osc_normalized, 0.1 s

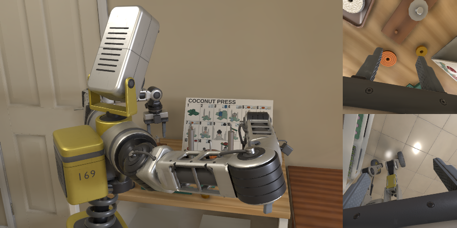R 330 -270 214, 0 0 -100, -7 -100 0, 110. L 392 527 116, 1 0 -100, 98 -21 1, 59. Base. Camera -223 -931 720, 41 86 -30, 90 -44 -3

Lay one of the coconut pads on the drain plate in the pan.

[0.000, 0.000, 0.000, 0.000, 0.000, 0.000, -1.00, -0.123, 0.101, -0.053, 0.001, -0.001, 0.202, -0.07, 0.000, 0.000, 0.000]
